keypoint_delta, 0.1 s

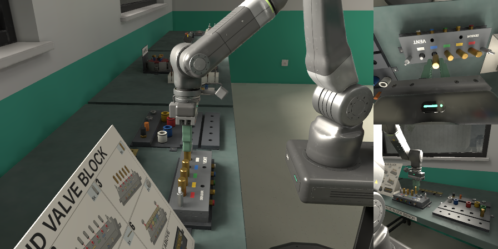R -2 386 761, -1 100 -10, -10 -10 -99, 17. Base. Camera 1316, 0 40 92, 100 1 0

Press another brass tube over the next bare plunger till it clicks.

R500500502498498482501501516 B500500500
